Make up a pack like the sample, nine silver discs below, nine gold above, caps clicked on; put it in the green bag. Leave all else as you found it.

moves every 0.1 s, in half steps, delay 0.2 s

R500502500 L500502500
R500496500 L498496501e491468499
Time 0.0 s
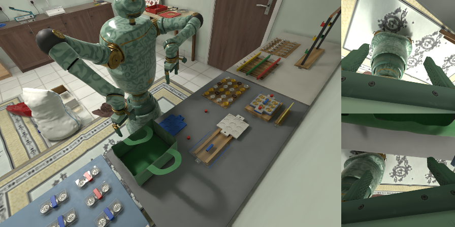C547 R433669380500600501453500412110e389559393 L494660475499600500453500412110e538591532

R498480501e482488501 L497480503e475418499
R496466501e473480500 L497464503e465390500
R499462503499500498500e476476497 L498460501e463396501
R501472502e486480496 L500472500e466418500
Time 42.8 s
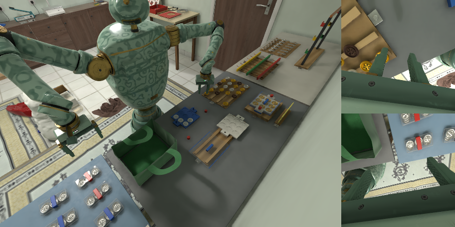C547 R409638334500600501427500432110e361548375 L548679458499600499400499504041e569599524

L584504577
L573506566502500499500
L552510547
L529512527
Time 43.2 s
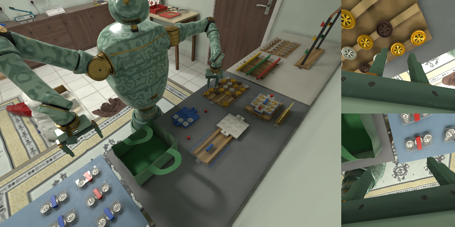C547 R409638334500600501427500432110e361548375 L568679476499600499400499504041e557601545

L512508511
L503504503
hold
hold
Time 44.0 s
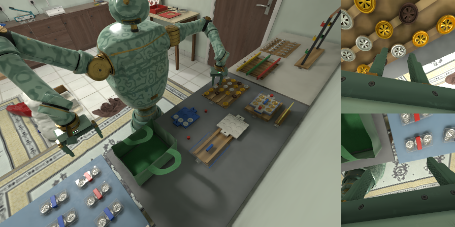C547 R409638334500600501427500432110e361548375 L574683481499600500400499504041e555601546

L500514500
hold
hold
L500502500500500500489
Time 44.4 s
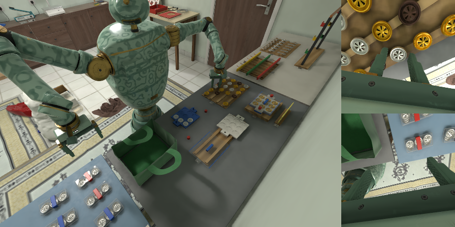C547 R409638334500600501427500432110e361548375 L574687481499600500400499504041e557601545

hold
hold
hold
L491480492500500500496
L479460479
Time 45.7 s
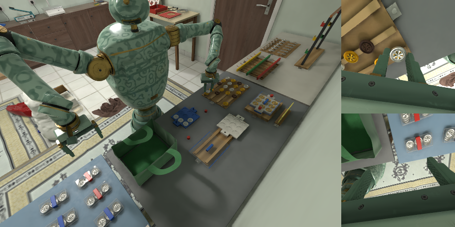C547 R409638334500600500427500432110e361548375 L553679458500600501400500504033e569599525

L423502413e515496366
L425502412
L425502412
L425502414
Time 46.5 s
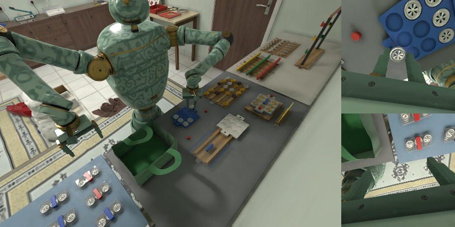C547 R409638334500600500427500432110e361548375 L521680422499600501400499504033e570599469

L485508478
hold
hold
L501502502
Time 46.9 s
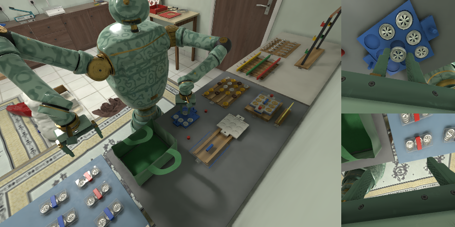C547 R409638334500600501427500432110e361548375 L512681412499600500400499505033e565600457

L501506502
L501522502
L503536501
L502536499
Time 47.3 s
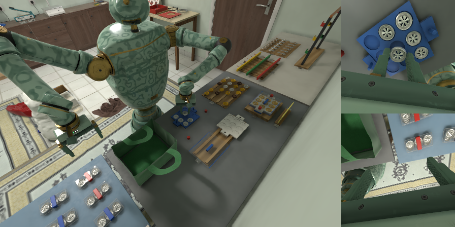C547 R408638334500600501427500432110e361548375 L512682412499600500400499505033e565602457

L502528499
L500516500
L499510503
hold
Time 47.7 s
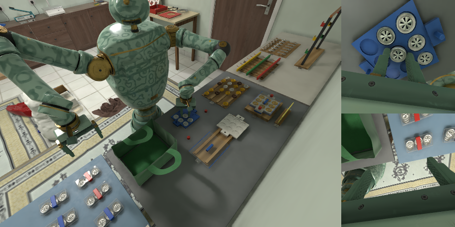C547 R409638334500600501427500432110e361548375 L512688412499600500400499505033e564606457

hold
L500502500
hold
hold
L499500498
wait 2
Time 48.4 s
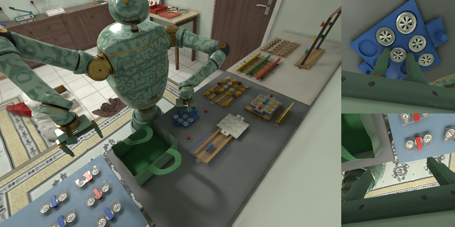C547 R409638334500600501427500432110e361548375 L512689412499600500400499505033e564606457

L500504500
hold
hold
hold
L500502500500498500510
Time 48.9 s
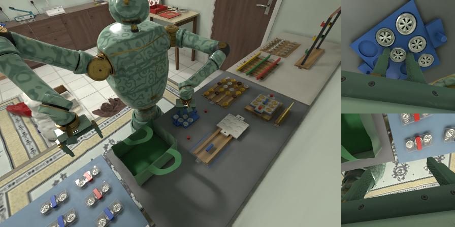C547 R409638334500600501427500432110e361548375 L512689412499600500400499505033e564606456

L500502500500498500504
hold
hold
L504488505
L509462510
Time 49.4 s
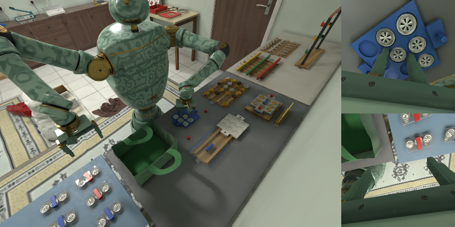C547 R409638334500600501427500432110e361548375 L512689412499600500400499504037e564606456

L527450525
L556462552
L578482570500500500504
L586496576
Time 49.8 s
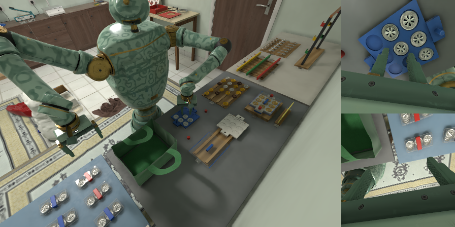C547 R408638334500600501427500432110e361548375 L516681416499600500400499504037e569600465

L587500578
L587502578
L587504578
L589504577
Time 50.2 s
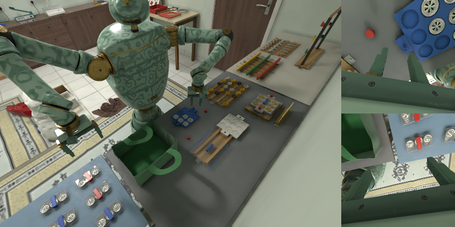C547 R409638334500600501427500432110e361548375 L535679431499600499400499504041e575598491

L589502577
L589502577
L587504578
L587504578
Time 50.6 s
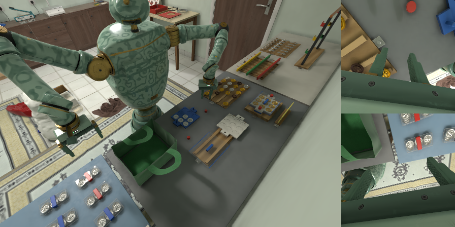C547 R409638334500600501427500432110e361548375 L553679447499600499400499504041e572599517

L587504578
L589502577
L588502575
L586504574
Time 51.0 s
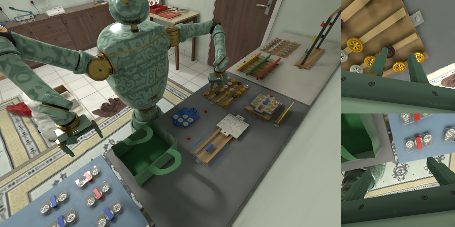C547 R409638334500600501427500432110e361548375 L572679464499600499400499504041e564600534

L574506563
L554510546
L532510528
hold
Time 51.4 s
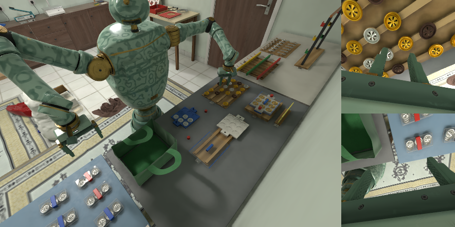C547 R409638334500600501427500432110e361548375 L587680477499600499400499504041e560600540

L503504501
hold
hold
hold
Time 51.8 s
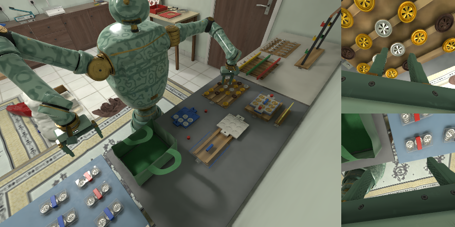C547 R409638334500600501427500432110e361548375 L592681480499600500400499504041e560600541

L500514500
L500526500
L500530500
L498524501
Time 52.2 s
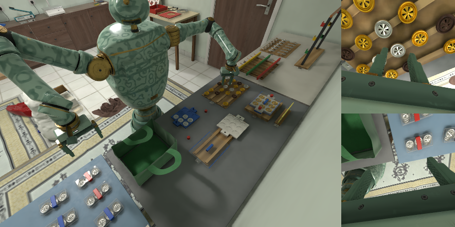C547 R408638334500600500427500432110e361548375 L592683480499600500400499504041e560601540

L498514501
hold
hold
L500502500500500500489
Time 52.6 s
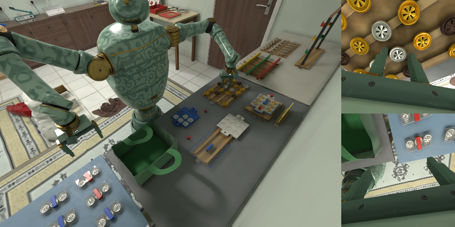C547 R409638334500600501427500432110e361548375 L592687480499600500400499504041e561601539

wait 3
L500502500500500500496
hold
hold
L489478493
L475458480
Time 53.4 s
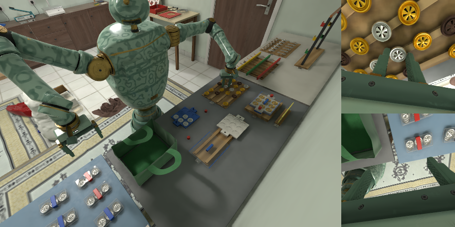C547 R409638334500600501427500432110e361548375 L592687480499600500400499504033e561601539

L449464457500504500500
L426482435500510500500
L412496425501514502500e529492458
L412500425501518502500e533490444
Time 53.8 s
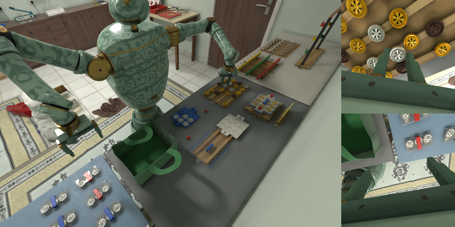C547 R408638334500600500427500432110e361548375 L584680474500600500400500506033e562600538

L412500425500520500500e534494435
L410502425500522500500e535496424
L412502425498522501500e533494410
L412502425498522501500e528498401
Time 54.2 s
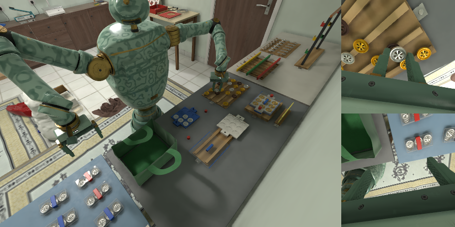C547 R409638334500600500427500432110e361548375 L565679458500600501402500519033e569599524

L412502425498522501500e523498392
L410502425499522503500
L412502425501520502500
L412500425500518500500
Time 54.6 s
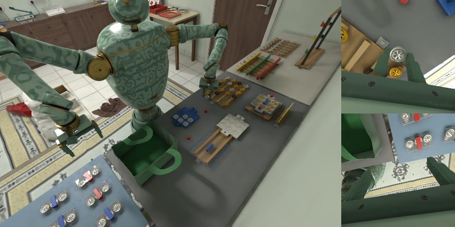C547 R409638334500600500427500432110e361548375 L546680442500600500406500534033e575599501

L414502424498512501500
L417504429498508501500
L435508445
L457510463
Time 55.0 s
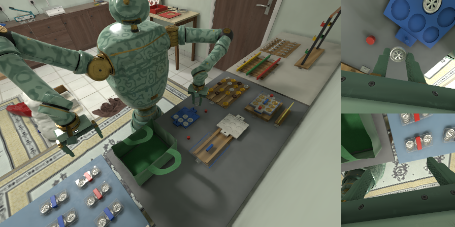C547 R409638334500600500427500432110e361548375 L528680426499600500410499545033e572599475

L480510481
hold
hold
L501500502500502500500
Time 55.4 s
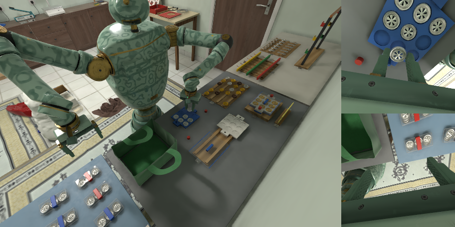C547 R409638334500600500427500432110e361548375 L519681419499600500411499546033e569601467

hold
hold
L502522499
L503540501
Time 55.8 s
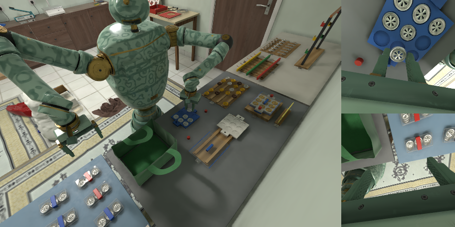C547 R409638334500600501427500432110e361548375 L520681419499600500411499546033e569601467

L501540502
L500528500
L500516500
L500510500
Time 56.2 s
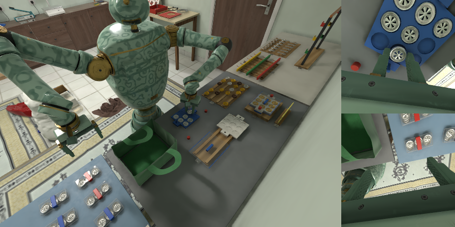C547 R409638334500600501427500432110e361548375 L520687419499600500411499546033e569606466

hold
hold
hold
L498502501500500500510
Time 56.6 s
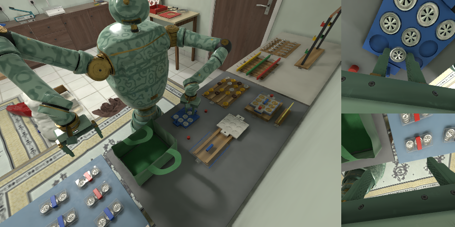C547 R409638334500600501427500432110e361548375 L520689419499600500411499546033e569606466

L498502501500500500504
L501502502
hold
L503488503
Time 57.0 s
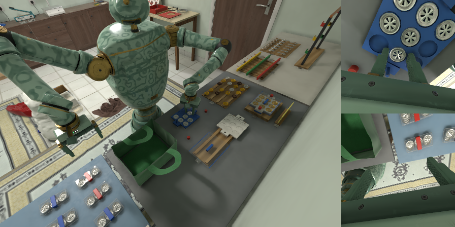C547 R409638334500600501427500432110e361548375 L520689419499600500411499546037e569606466

L506464505
L524454518
L555462535500496500500
L579478551500490500504
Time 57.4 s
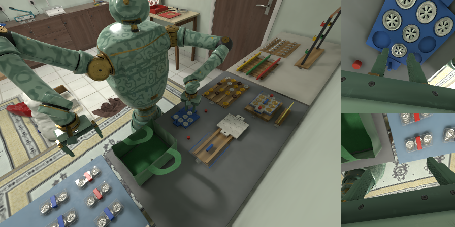C547 R408638334500600501427500432110e361548375 L522683421499600500411500546037e570602470

L587492559501486502500
L590500560500484500500
L589502558502482499500
L589502558502482499500
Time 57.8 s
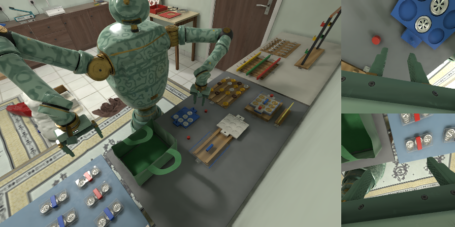C547 R409638334500600501427500432110e361548375 L538679431499600500408499540041e574599486

L592502560502480499500
L592504560500480500500
L589502558500480500500
L589502558501480497500
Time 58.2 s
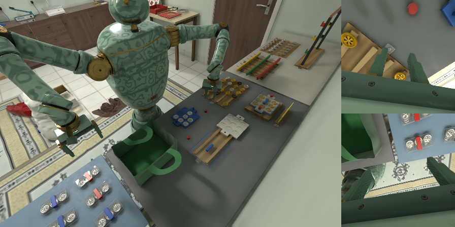C547 R409638334500600501427500432110e361548375 L560679444499600500403499525041e573599512

L591502558501480497500
L591502558500482500500
L591502558500484500500
L589504556502488499500
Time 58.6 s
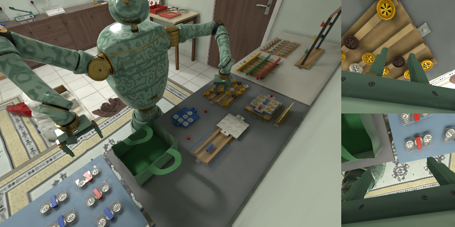C547 R409638334500600501427500432110e361548375 L579679457499600500401499511041e569599525

L586504555501490497500
L574506548
L553510536
L531510520
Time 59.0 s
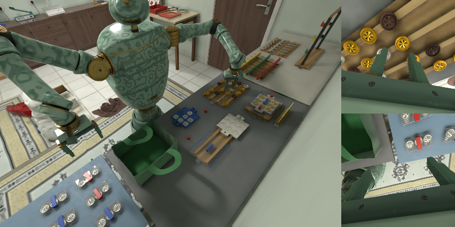C547 R409638334500600501427500432110e361548375 L595680467499600500400499504041e567600529

L513506507
L503502501500500500500e501494497
Le501492497
hold
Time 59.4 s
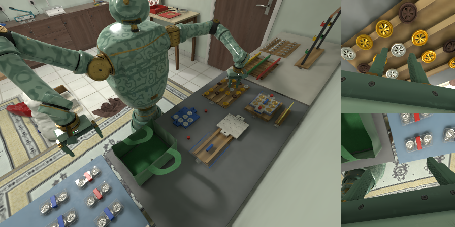C547 R409638334500600501427500432110e361548375 L601681470499600500400499504041e567600530

hold
hold
L498516501
L496530501
L496532501
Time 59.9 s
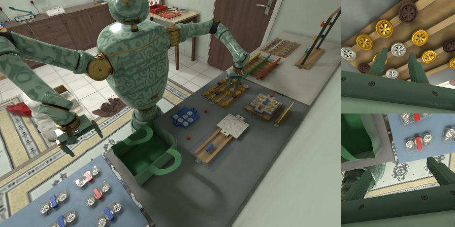C547 R409638334500600501427500432110e361548375 L601681470499600500400499504041e567600529

L499522498
L500514500
hold
hold
